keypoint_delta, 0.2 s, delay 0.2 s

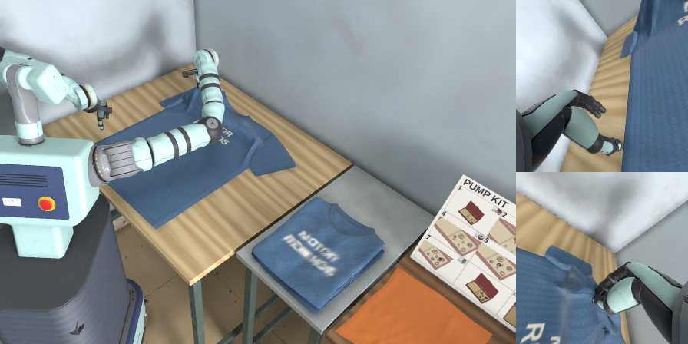R -179 1045 1553, 0 100 -1, -24 1 97, 1, tips 12 35 103, 16 48 105, 2 49 104. L -517 1082 1364, -1 100 0, 0 0 -100, 50, tips 13 -8 105, 18 -71 106, 4 -70 105. Base. Camera 1174, 3 69 72, 100 -5 0

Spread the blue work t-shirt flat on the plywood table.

R500501500499500504501500495t504527485i501480490m501491496 L499501500502500501502500501t500500500i500500500m500501500 B500500500
